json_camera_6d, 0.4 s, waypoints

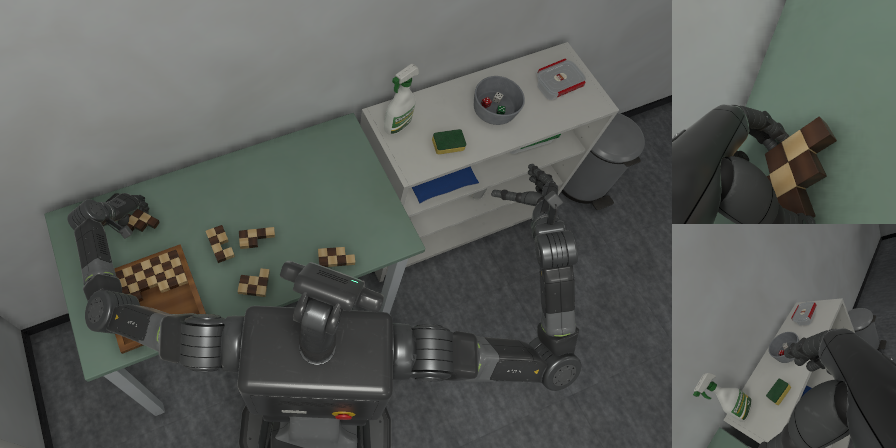R 400 -95 1395, -58 -43 69, 79 -48 37, 96, tips 15 -12 123, 21 106 124, 4 106 125, -13 107 122, -28 104 102. L -586 -9 1821, -3 44 90, -46 79 -40, 72, tips 15 -1 125, 24 -88 125, 6 -88 125, -10 -41 64, -21 -39 57. Base. Camera 1661, 3 -45 -89
{"right": {"position": [0.400, -0.095, 1.395], "rotation": [-0.171, -0.764, -0.622, 0.795, -0.480, 0.371], "gripper": 0.096, "thumb": [0.015, -0.012, 0.123], "index": [0.021, 0.106, 0.124], "middle": [0.004, 0.106, 0.125], "ring": [-0.013, 0.107, 0.122], "little": [-0.028, 0.104, 0.102]}, "left": {"position": [-0.586, -0.009, 1.821], "rotation": [0.885, 0.430, -0.175, -0.463, 0.790, -0.402], "gripper": 0.072, "thumb": [0.015, -0.001, 0.125], "index": [0.024, -0.088, 0.125], "middle": [0.006, -0.088, 0.125], "ring": [-0.010, -0.041, 0.064], "little": [-0.021, -0.039, 0.057]}, "base": [0.000, 0.000, 0.000]}

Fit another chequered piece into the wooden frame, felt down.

{"right": {"position": [0.400, -0.095, 1.395], "rotation": [-0.171, -0.764, -0.622, 0.795, -0.480, 0.371], "gripper": 0.096, "thumb": [0.015, -0.012, 0.123], "index": [0.021, 0.106, 0.124], "middle": [0.004, 0.106, 0.125], "ring": [-0.013, 0.107, 0.122], "little": [-0.028, 0.104, 0.102]}, "left": {"position": [-0.585, -0.013, 1.813], "rotation": [0.885, 0.430, -0.175, -0.464, 0.790, -0.401], "gripper": 0.057, "thumb": [0.015, -0.019, 0.125], "index": [0.024, -0.078, 0.125], "middle": [0.006, -0.079, 0.124], "ring": [-0.010, -0.041, 0.060], "little": [-0.021, -0.039, 0.054]}, "base": [0.000, 0.000, 0.000]}
